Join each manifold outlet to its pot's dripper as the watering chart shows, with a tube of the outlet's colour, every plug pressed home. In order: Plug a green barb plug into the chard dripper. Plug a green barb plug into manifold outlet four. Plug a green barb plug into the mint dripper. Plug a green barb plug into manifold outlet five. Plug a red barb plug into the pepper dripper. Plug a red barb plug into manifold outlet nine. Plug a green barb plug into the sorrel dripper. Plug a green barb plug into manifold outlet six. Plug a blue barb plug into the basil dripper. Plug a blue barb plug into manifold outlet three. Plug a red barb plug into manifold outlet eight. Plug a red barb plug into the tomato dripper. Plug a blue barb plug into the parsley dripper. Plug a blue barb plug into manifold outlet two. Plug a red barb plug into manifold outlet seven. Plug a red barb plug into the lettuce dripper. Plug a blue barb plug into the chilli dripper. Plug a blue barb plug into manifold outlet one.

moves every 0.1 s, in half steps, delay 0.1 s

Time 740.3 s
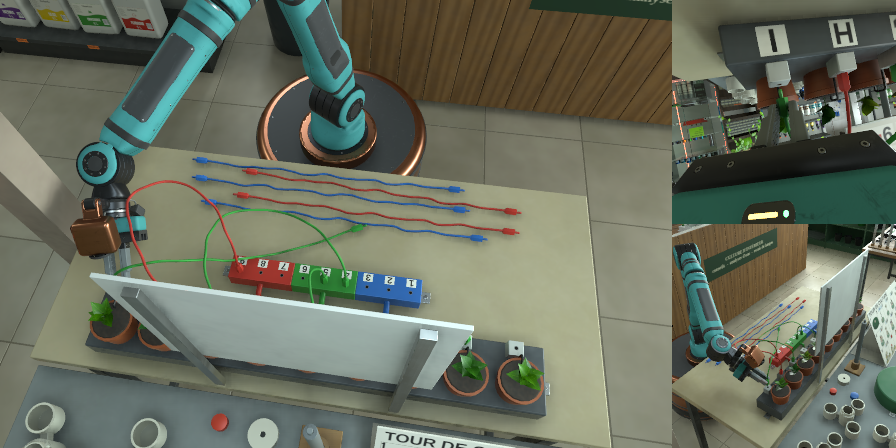C561 R391728344509550414599500511014

hold
hold
R502498502
R504502500
R504508500
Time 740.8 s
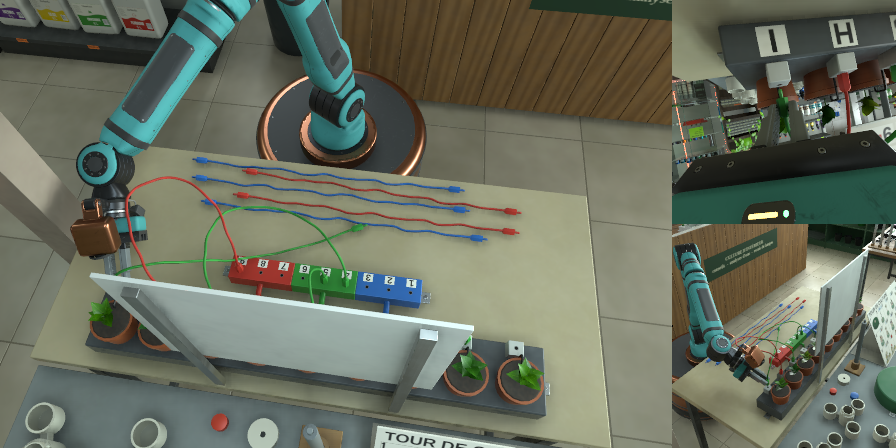C561 R391728344509550414599500511014

R504510500
R502510500
R502510500
R502510500
R502512502
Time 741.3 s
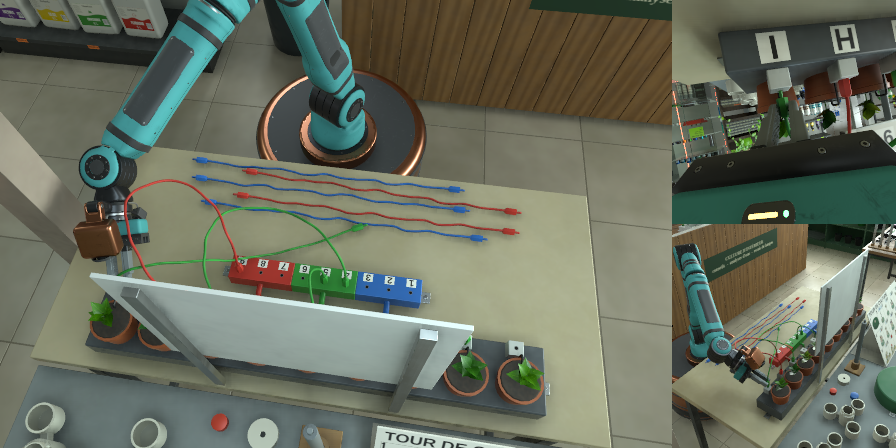C561 R391731343509550414599500511014

R502516502
R502516502
R502518502
R502522500
R502524500
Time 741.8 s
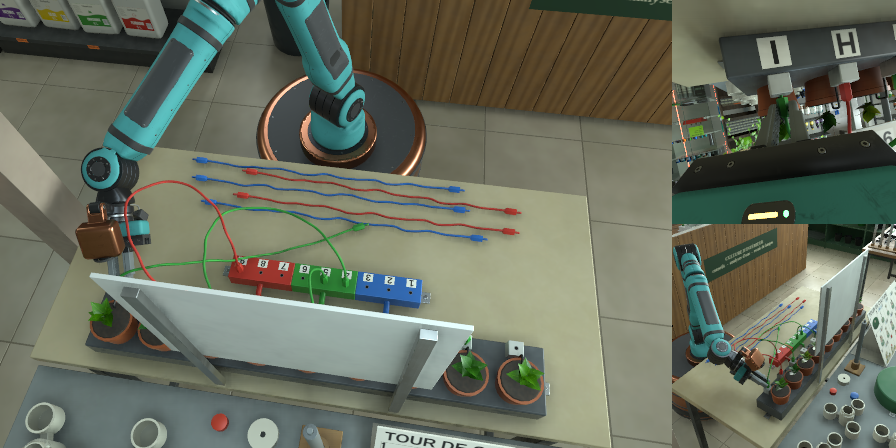C561 R391732343509549413599500511014

R502520500
R502518502
R502514502
R502508500
R502504500
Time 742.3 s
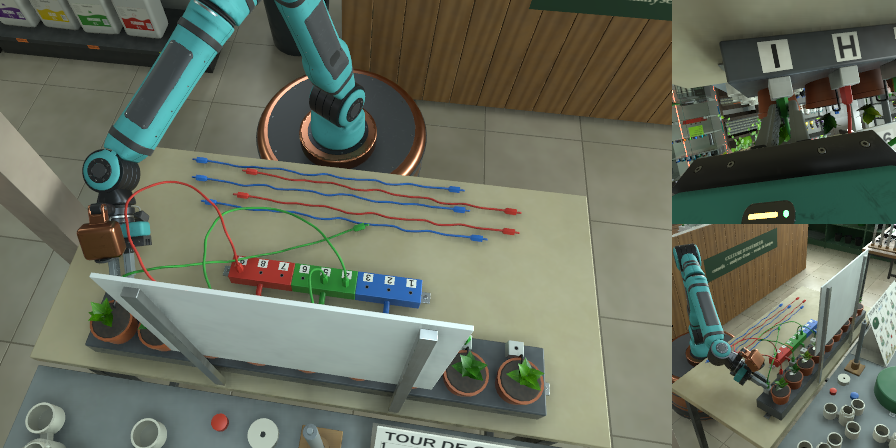C561 R391733343509548413599500511014

R502500502
hold
R502500502
hold
hold
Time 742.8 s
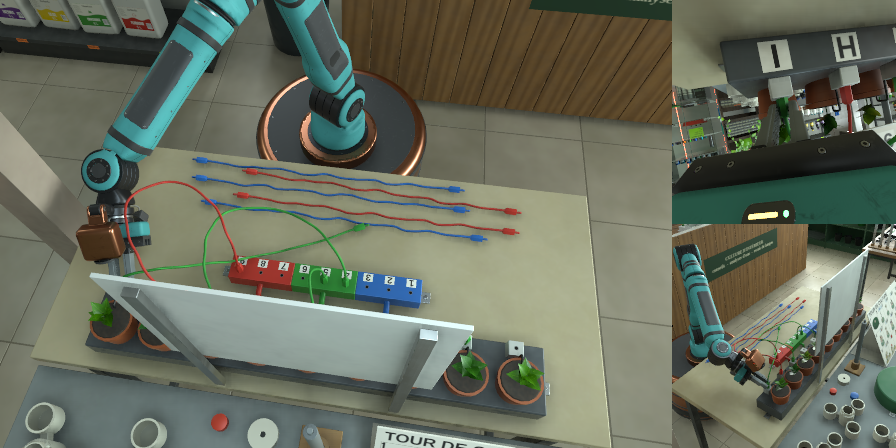C561 R391733343510550414599500511014

R502496502500500500500
hold
hold
hold
R502496502500500500510
hold
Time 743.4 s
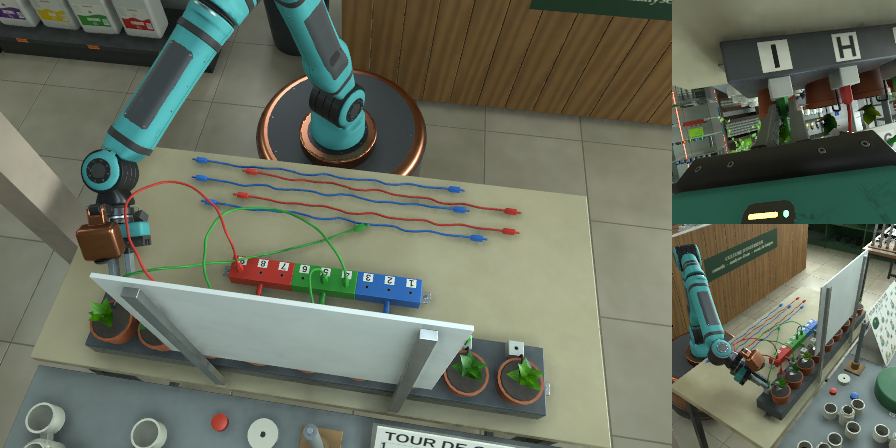C561 R391733343510550414599499511018

hold
hold
R502492504
R502470520502500502500
R500438538502502502500
R500394540504504500500
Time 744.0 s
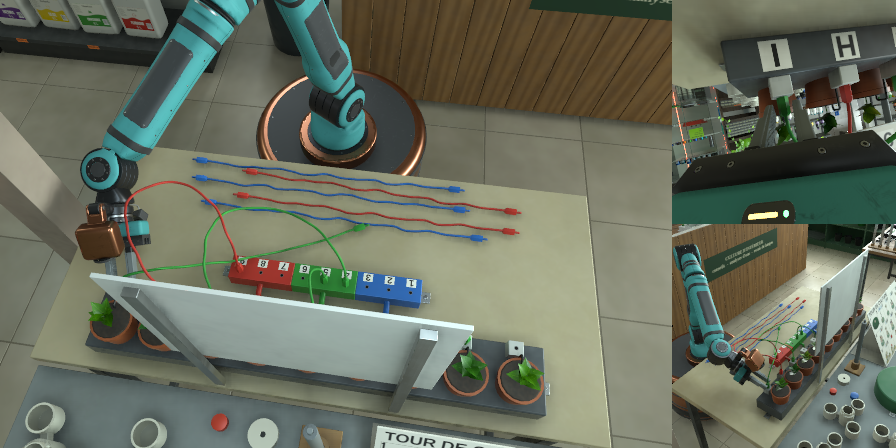C561 R391731345510550414599500511024

R500362536508508501500
R502350542516512502500
R504358567522518502500
R506394607526524500500
R508436640530528499500
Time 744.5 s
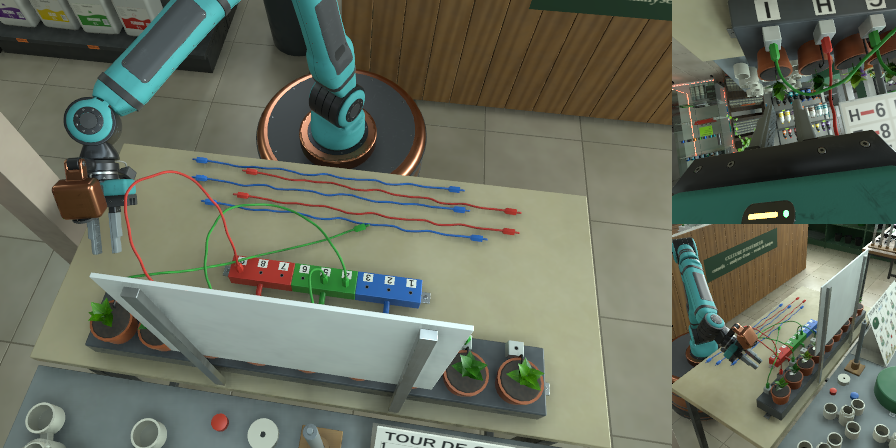C561 R391703356502559419600500503024

R513474662534530498500
R524494665538532497500
R560512646540534495500
R596522618541536493500
R629532580541536490500
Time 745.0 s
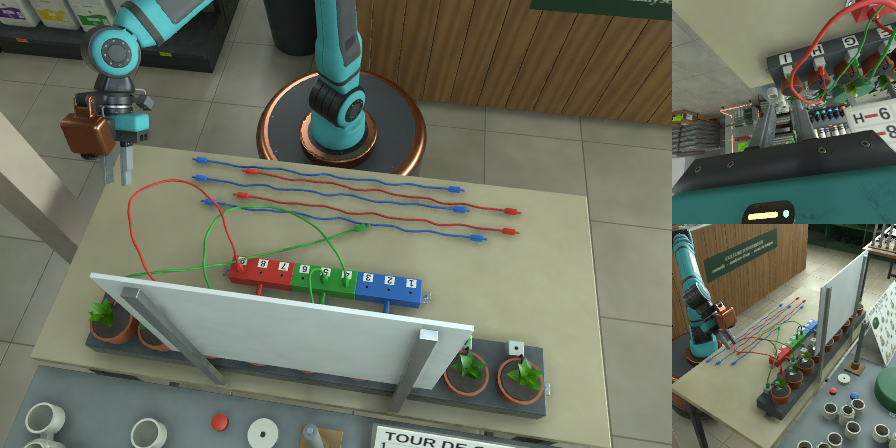C561 R397698389487577438598499479024

R644536549542536488500
R654542530543536483500
R660542524544538480500
R666546526542540477500
R668546527541540475500
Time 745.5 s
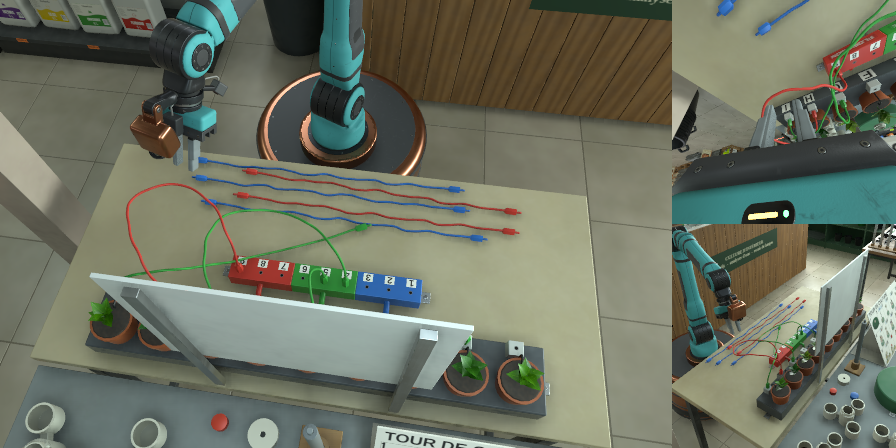C561 R428707399483594469588500452024

R671546529541540471500
R670548529538540467500
R671548531536540465500
R672548532533540462500
R673548533531538463500
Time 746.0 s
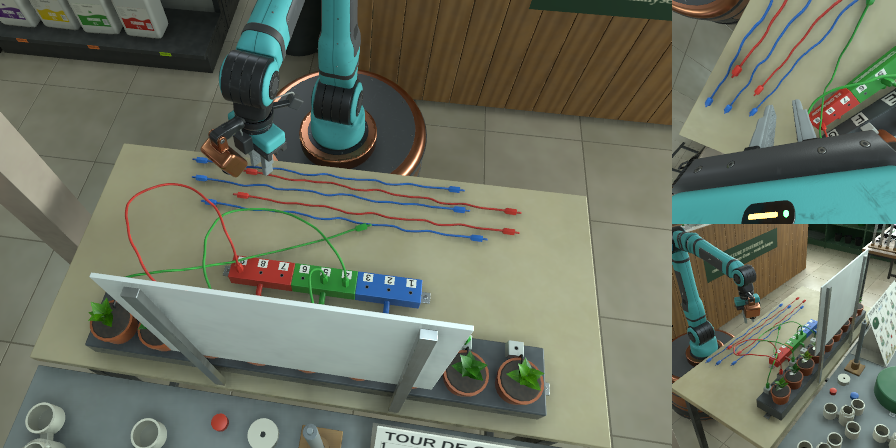C561 R465717405499600499568500427024

R674548532527536463500
R673548535524534463500
R671546530521532463500
R662552503518530464500
R643556469514528467500
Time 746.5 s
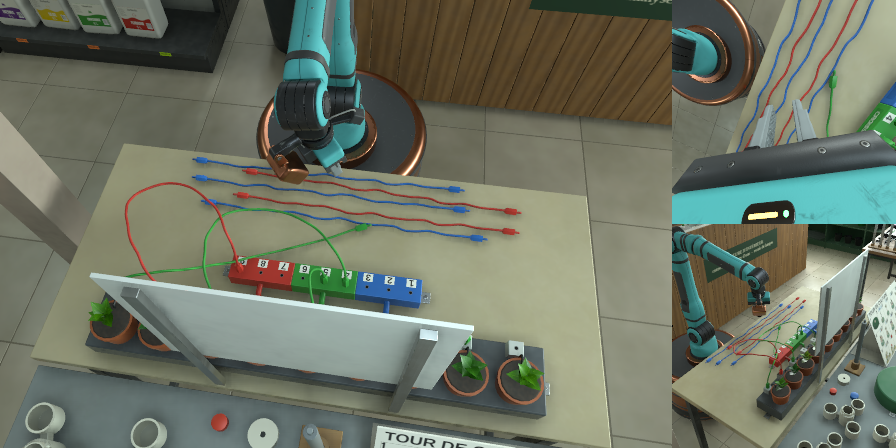C561 R501727412526595514546501411024

R596556418511524470500
R546552385509520474500
R509542381506514479500
R492532399503510486500
R493516439
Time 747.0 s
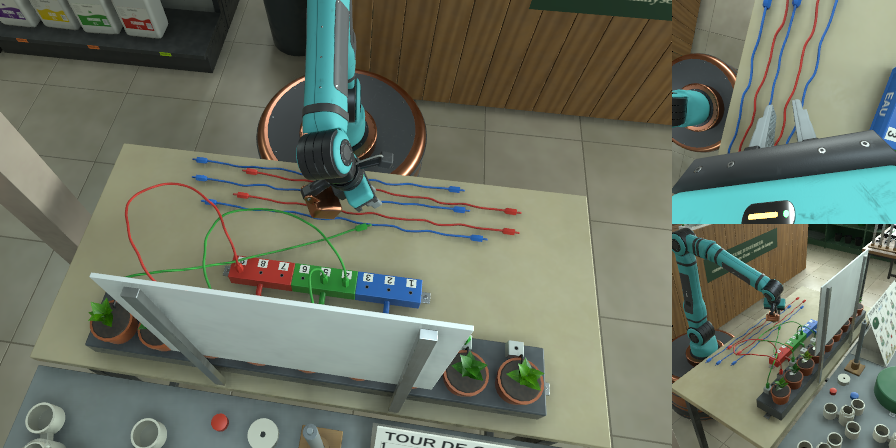C561 R516738392545588516532501405024

R498506468
hold
hold
R500500500
hold
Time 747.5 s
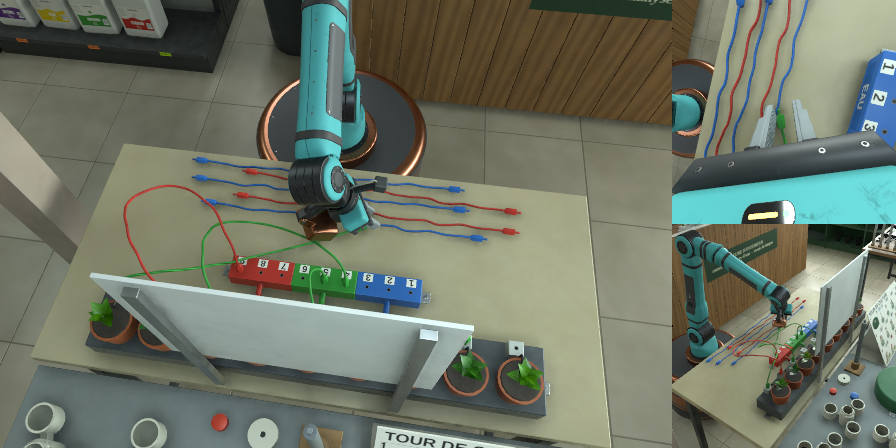C561 R515740386547587515530500405024

hold
R499498502
hold
hold
hold
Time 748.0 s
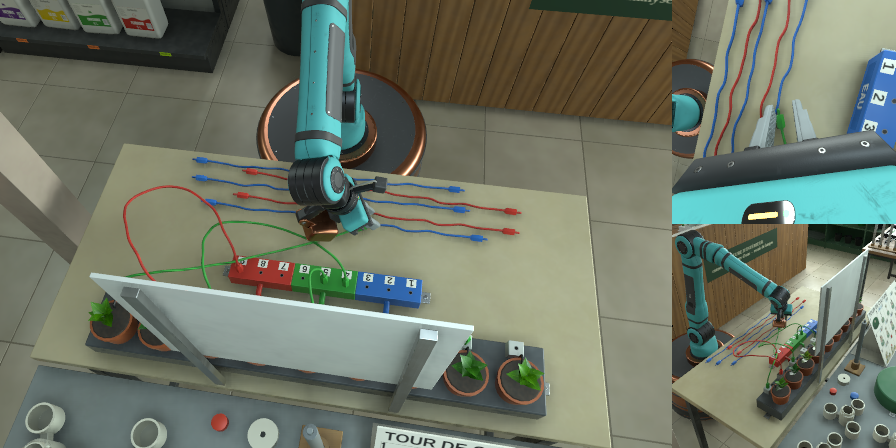C561 R515740386547587515530500405024

hold
R497498501
hold
hold
hold
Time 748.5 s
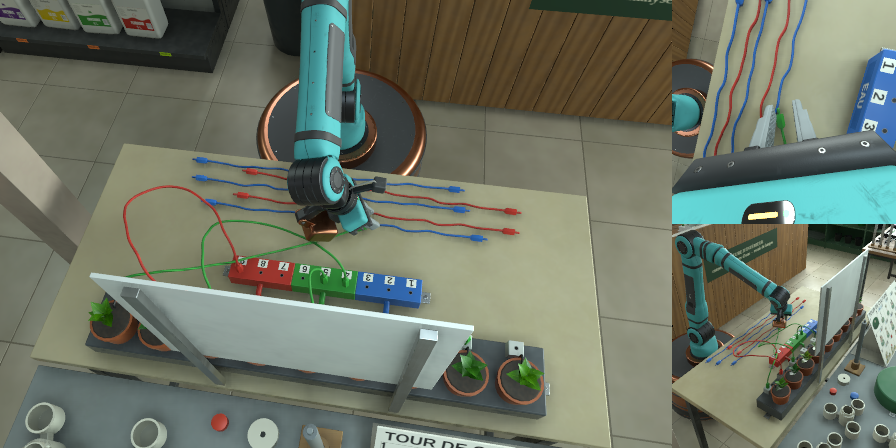C561 R515740386547587515530500405024

R484522510500504500500
R469546518500506500500
R469566518
R483566509
R497546495
R503522488
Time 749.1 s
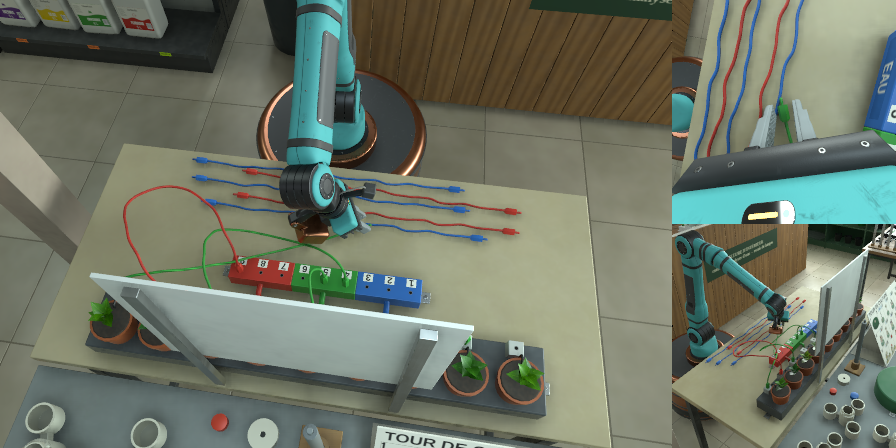C561 R511751388548587514528500404024

R503504488
hold
hold
hold
hold
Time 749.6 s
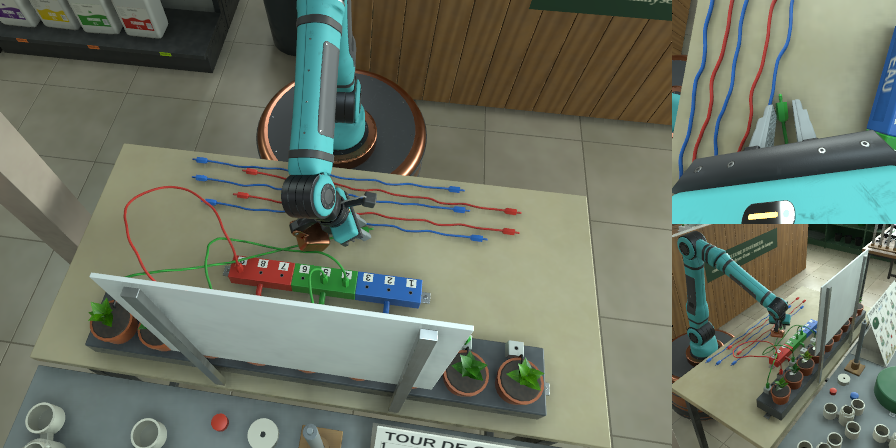C561 R511753386548587514528500404024

hold
hold
R496502501
R494506500
hold
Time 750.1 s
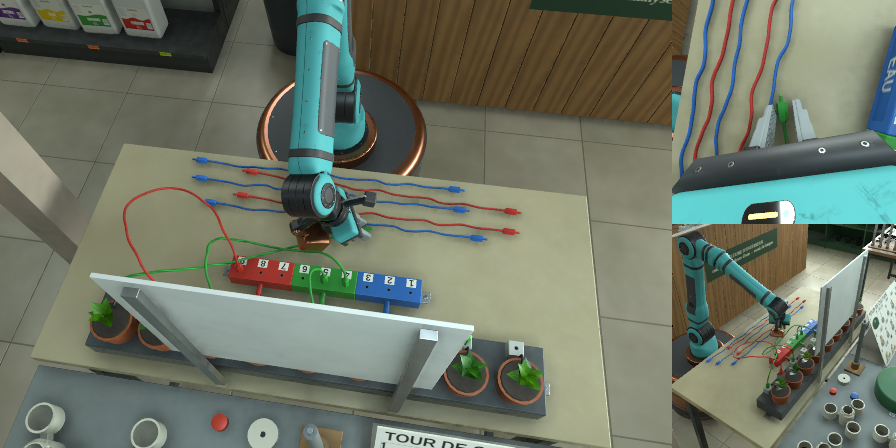C561 R511753386548587514528500404024

R498502501500500500475
hold
hold
hold
hold
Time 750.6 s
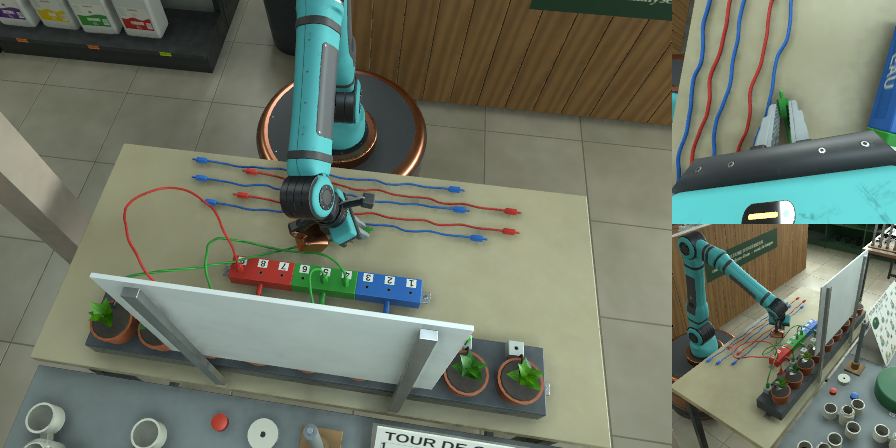C561 R510754386548587514528500404015

hold
R493466509499498502500
R484434518497496510500
R464404546490486526500
R444400571485478544500
R427396573478468558500
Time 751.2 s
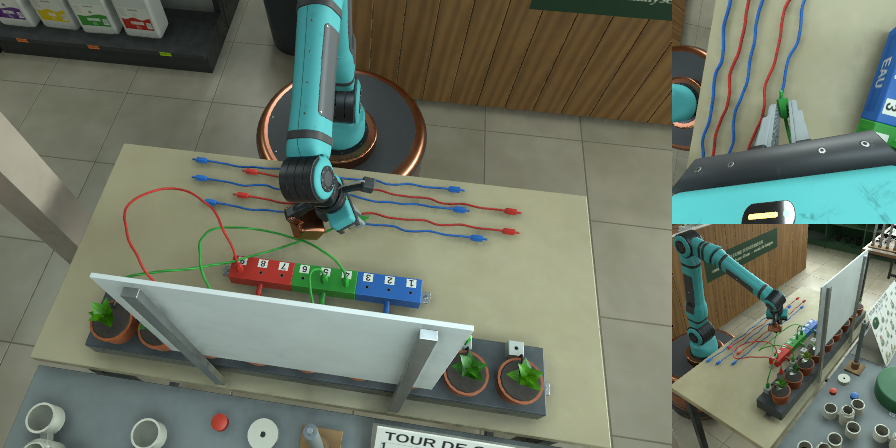C561 R505741392536593512534500406015

R421392554470464566500
R427392509465462568500
R437396469461462568500
R447412431457462565500
R454430412453462563500
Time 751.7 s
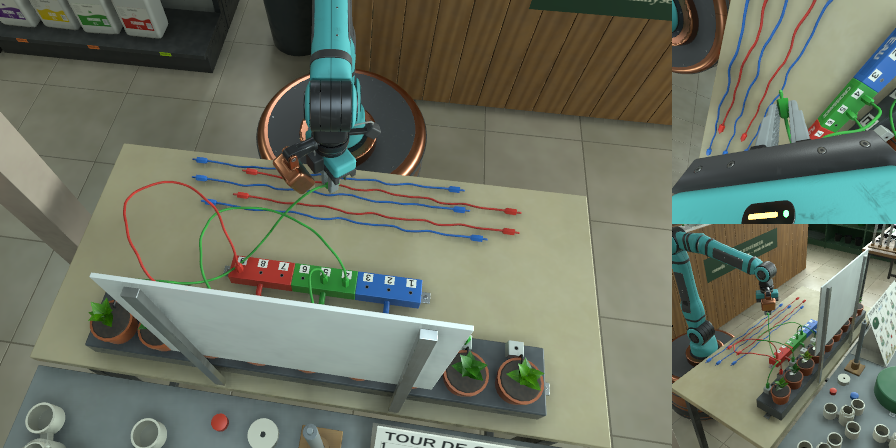C561 R490719394487599490559500419014

R460454399448462561500
R465472391445462558500
R466492385440462554500
R467508384440462547500
R471532395446466539500
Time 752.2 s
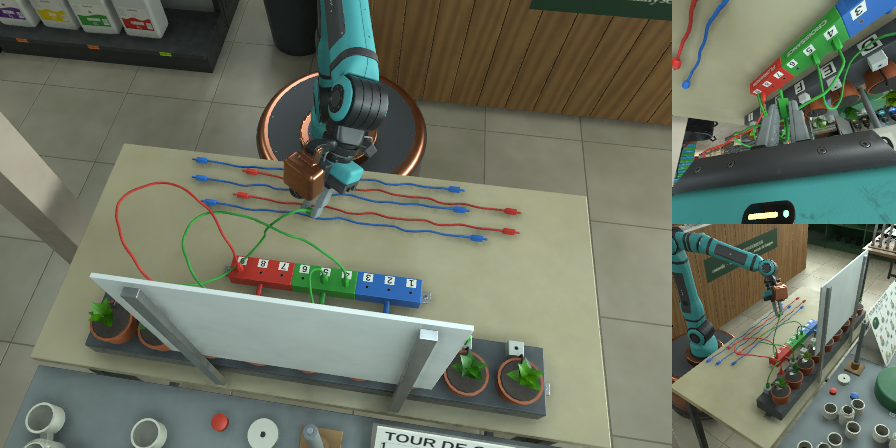C561 R481713370458574447579500438014

R476552412453470531500
R485578437466478521500
R491596456477484512500
R495600473487492506500
R495590484
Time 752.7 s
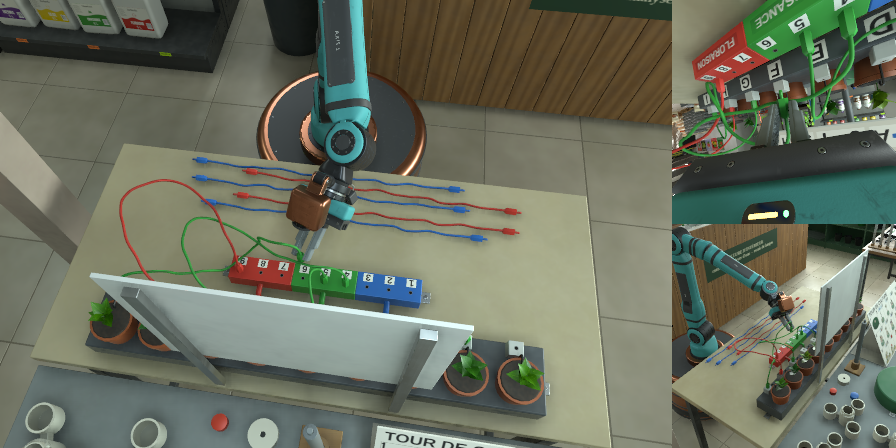C561 R477730356458551425587500451014

R499560494
R499532498
hold
hold
hold
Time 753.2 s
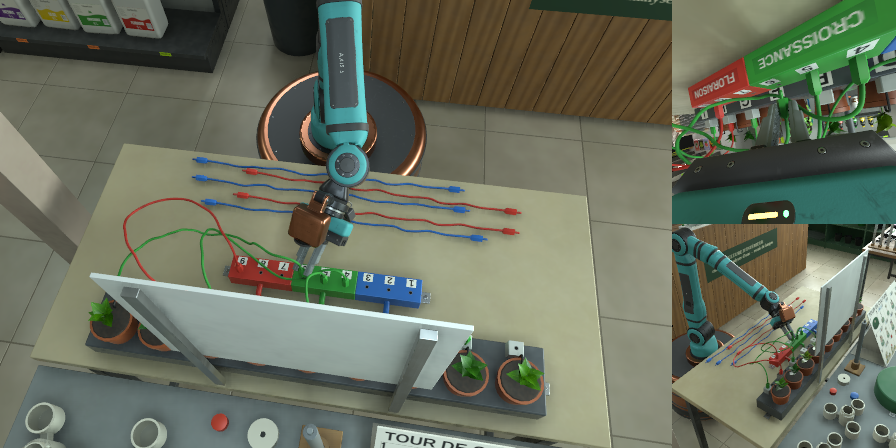C561 R477738355458550424587500451014

hold
hold
hold
R498496501
R500482500
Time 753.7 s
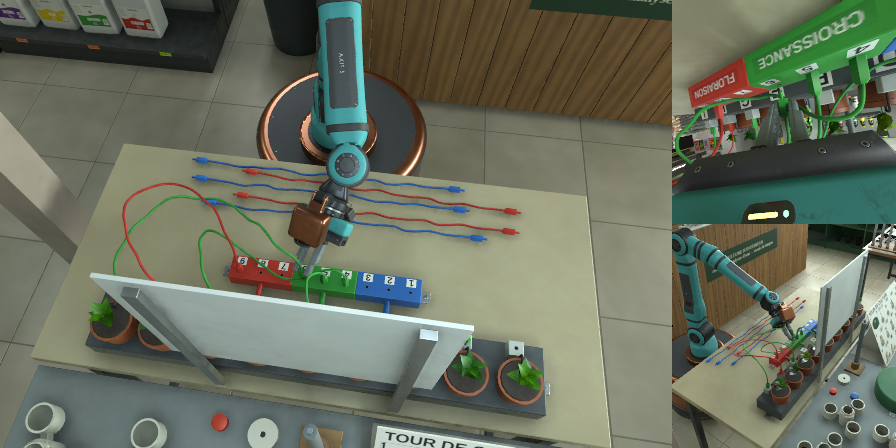C561 R477738355458550424587500451014

R499468498
R499460489
R496466481
R497478483
R498488492
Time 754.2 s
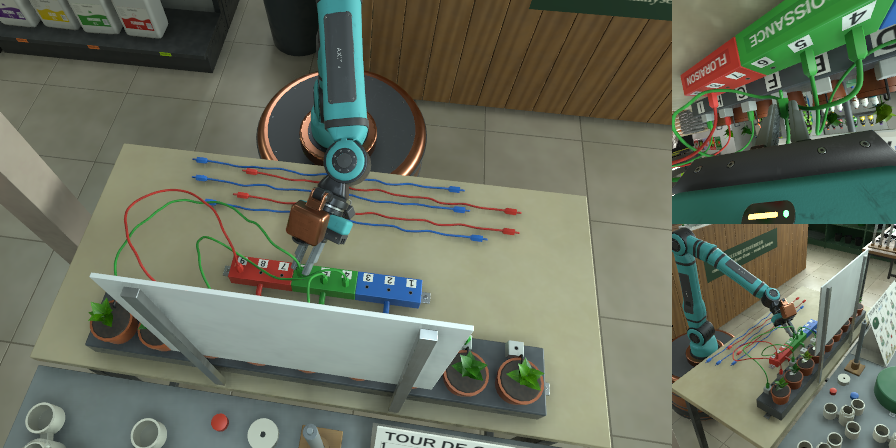C561 R477732352458550425587500451014

hold
hold
hold
hold
hold
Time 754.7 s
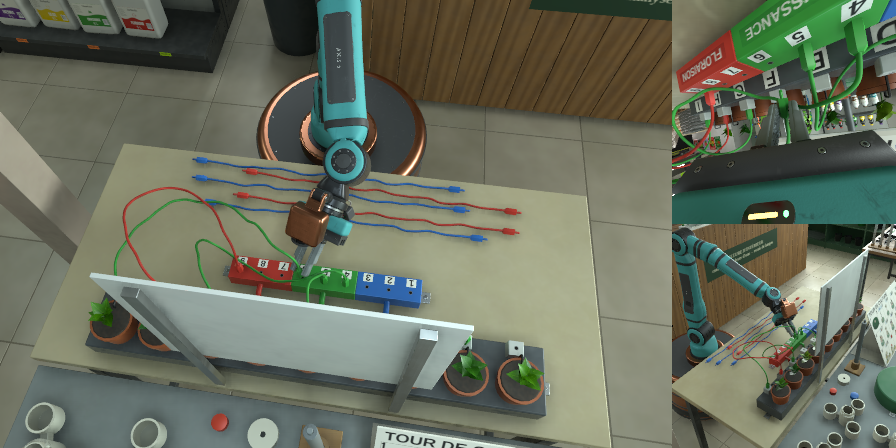C561 R477731352458550424587500451014

R500476504
R500454509
R501426511
R501414511
R500418509
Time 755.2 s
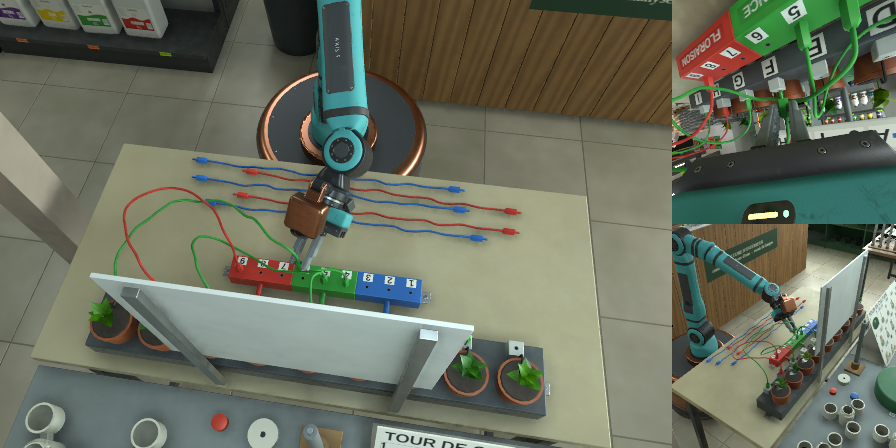C561 R477721353458550424587500451014

R499432507
R500460504
hold
hold
R499496503
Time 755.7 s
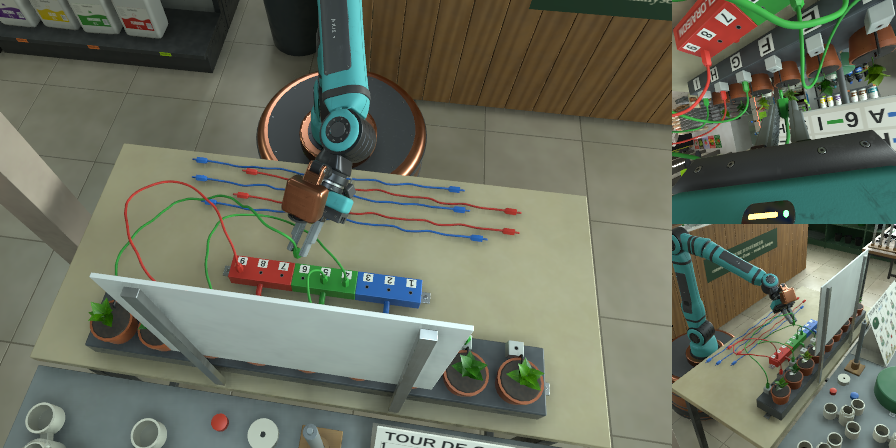C561 R477713353458550424587500451014

hold
hold
hold
hold
hold
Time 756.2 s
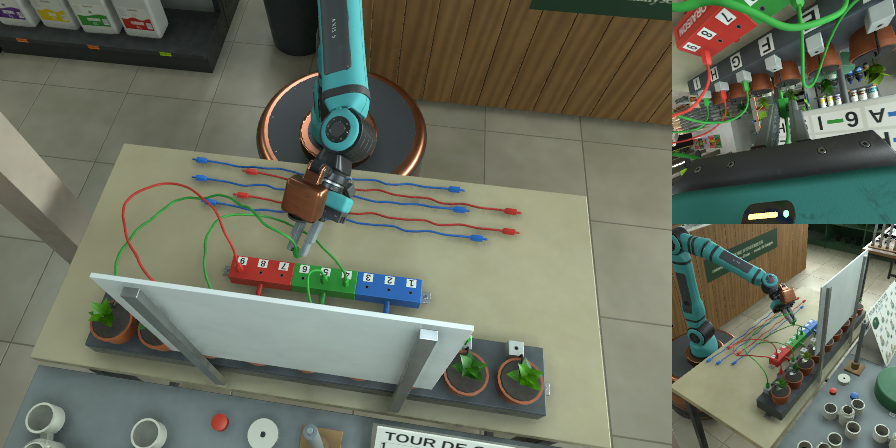C561 R477713354458550424587500451014

R501516502
R501538502
R499564503
R499580503
R500588504
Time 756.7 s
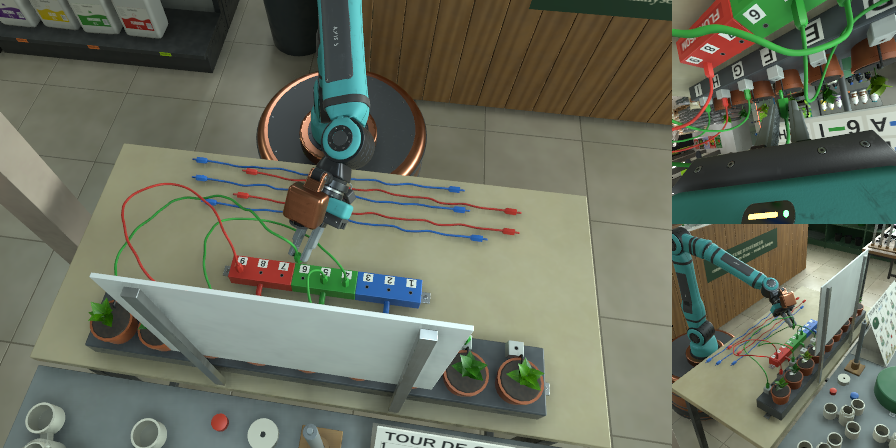C561 R477722354458550424587500451014

R500588504
R501574506
R501556506
R501530506
R500512504
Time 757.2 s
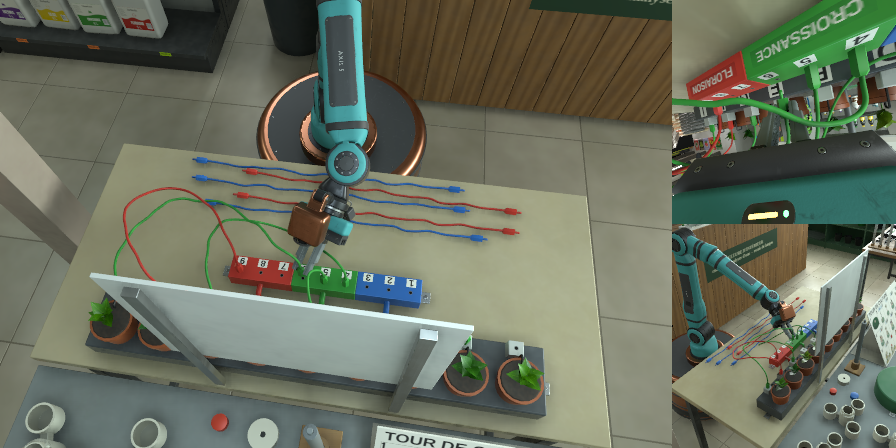C561 R477737354458550424587500451014

hold
hold
hold
hold
hold
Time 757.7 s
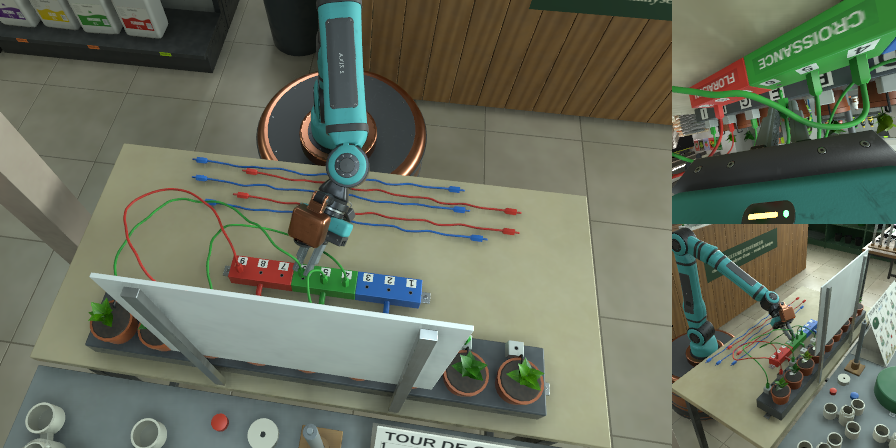C561 R477738354458550424587500451014

hold
hold
hold
hold
R499502503
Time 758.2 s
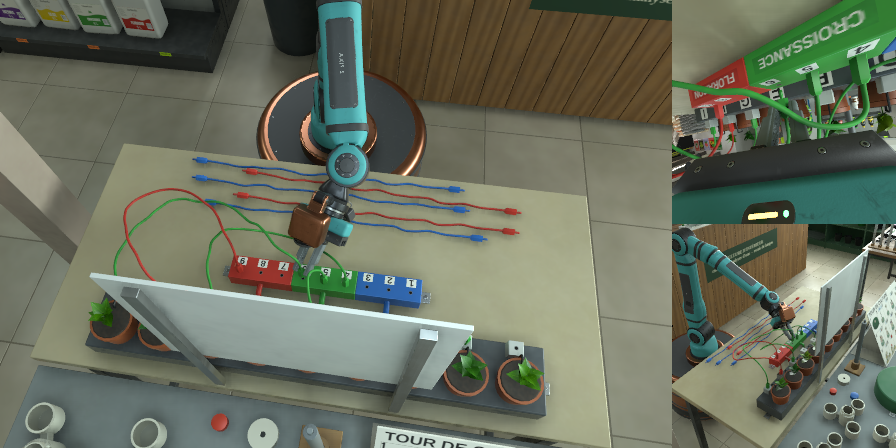C561 R477738354458550424587500451014

R499508503
R499512503
R498512501
R500510500
R501510502
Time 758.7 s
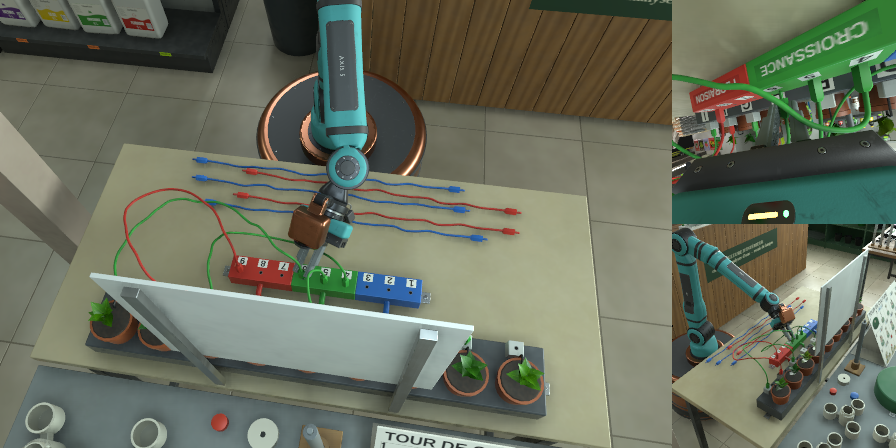C561 R477740354458550424587500451014

R499514503
R499516503
R499518503
R499518503
R499522503
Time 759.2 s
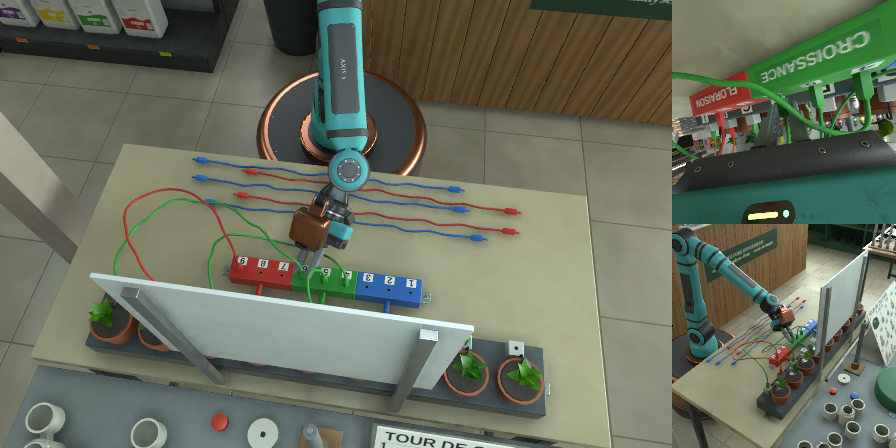C561 R477742355458549424587499451014

R499524503
R499522503
R499520503
R499516503
R499512503
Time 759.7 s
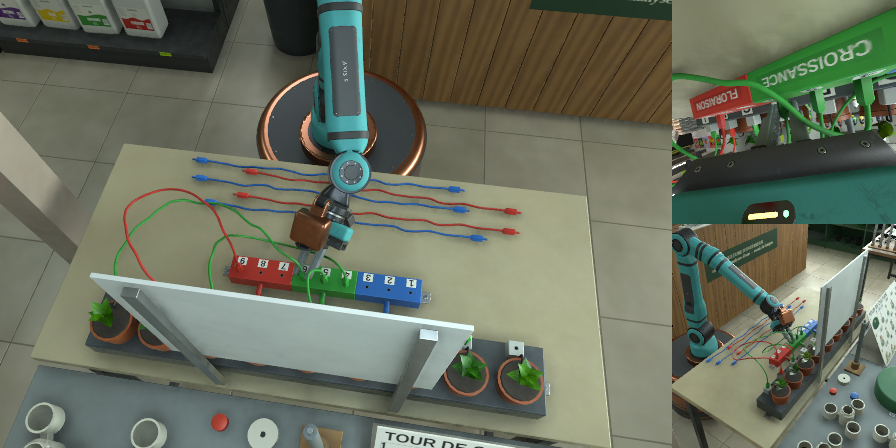C561 R477743355458548423587500452014

R499506503
R499502503
R499500503
hold
hold
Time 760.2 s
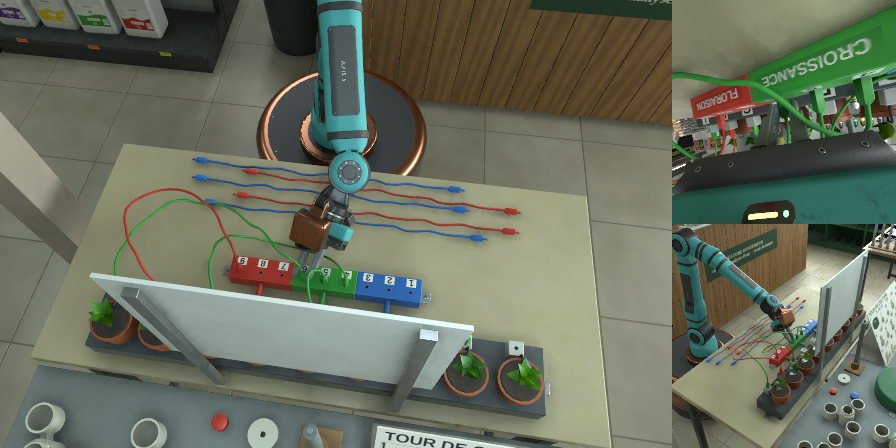C561 R477743354458550424587500451014

R499500503502500499510
hold
hold
hold
R502494503
R507472517
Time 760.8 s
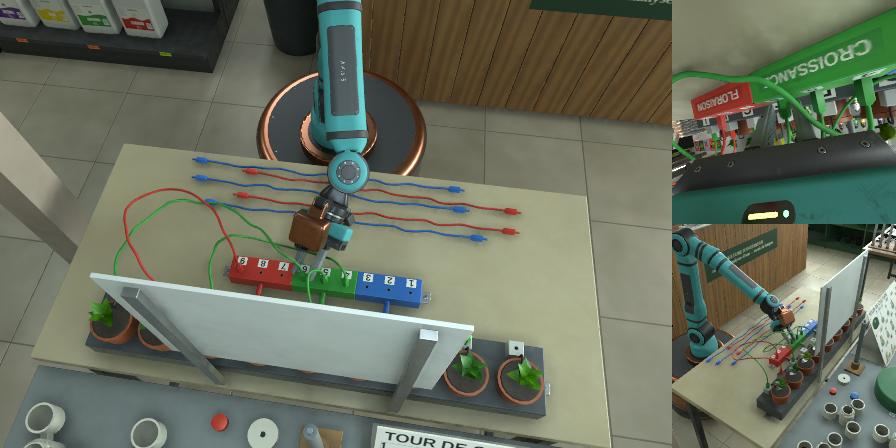C561 R477743355458550424587500451024

R516444532
R517406534502502499500
R511378528505506497500
R508366527514514492500
R512370541522520485500
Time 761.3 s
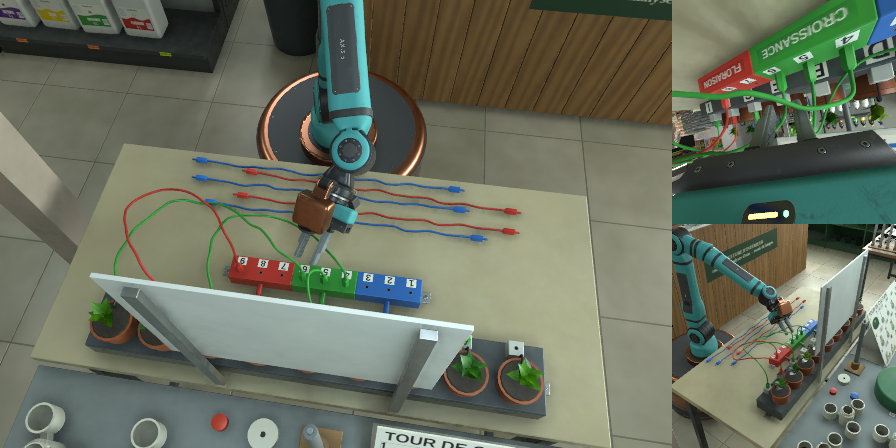C561 R479727360457552426586500450024

R524394579530528477500
R537424616536534472500
R561460638542542465500
R585488637543548458500
R616514602545550451500
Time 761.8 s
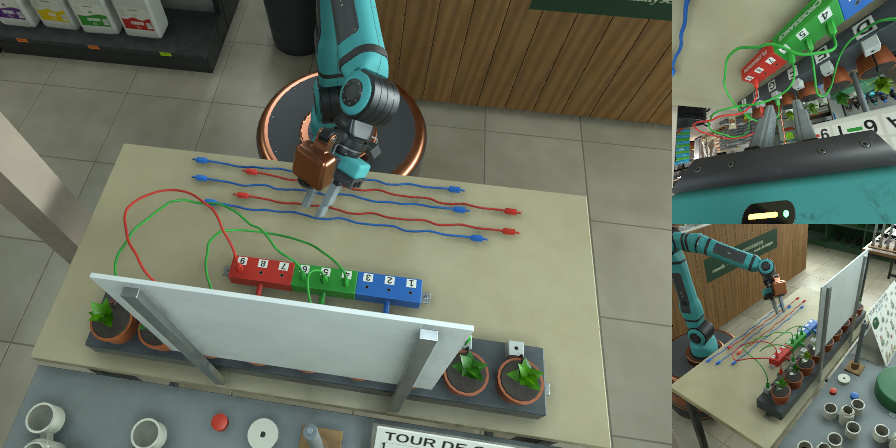C561 R487708380455576452572499430024

R639532566543552447500
R654544533540554442500
R658546518535554439500
R661548513530554436500
R662548513525554434500
